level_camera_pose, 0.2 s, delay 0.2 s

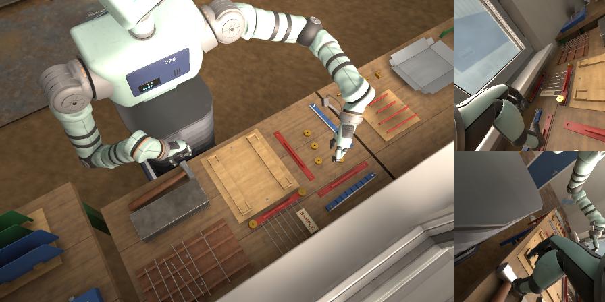R -151 930 413, 11 98 -15, 80 0 59, 29, tips 12 11 105, 12 68 106, 5 37 62. L 331 868 399, -14 97 -19, 9 21 97, 19, tips 13 -17 91, 14 -59 91, 5 -37 62. Base. Camera 1001, 0 90 43, 100 0 0
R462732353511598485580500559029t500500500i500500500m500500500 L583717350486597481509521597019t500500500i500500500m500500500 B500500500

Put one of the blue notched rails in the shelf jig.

Rm500500499 L591724344493599487483512598020t500499500i500497500
